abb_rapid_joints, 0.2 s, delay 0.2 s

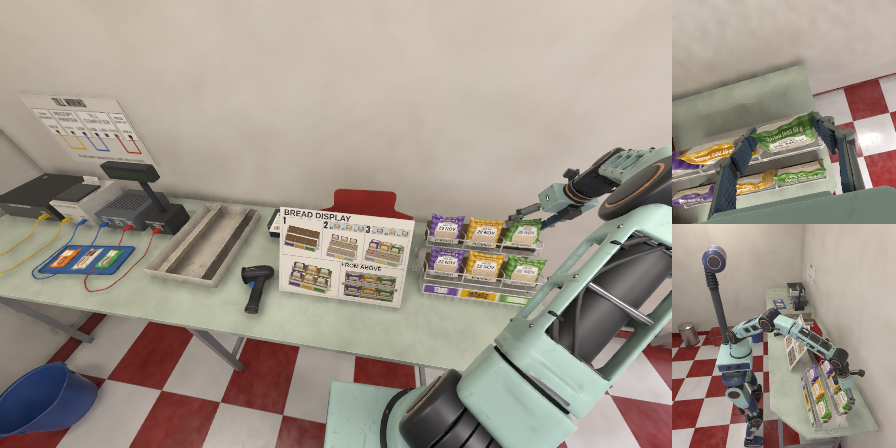R joints 47 50 12 61 4 53 -41, 604 -421 208, 34 -1 -94, -3 -100 0, 89. Torso joints 437. Base. Camera 1 144 727, 71 8 -70, 12 -99 0
MoveAbsJ [47.3,50.5,12.0,61.3,4.1,53.5,-41.1], vmax, fine, tool0;
g_MoveTo 89.4;
Set_torso [436.8];
Set_base [0.0,0.0,0.0];

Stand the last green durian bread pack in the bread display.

MoveAbsJ [47.9,50.5,12.1,64.3,4.2,50.6,-41.9], vmax, fine, tool0;
g_MoveTo 109.5;
Set_base [0.1,0.0,0.0];
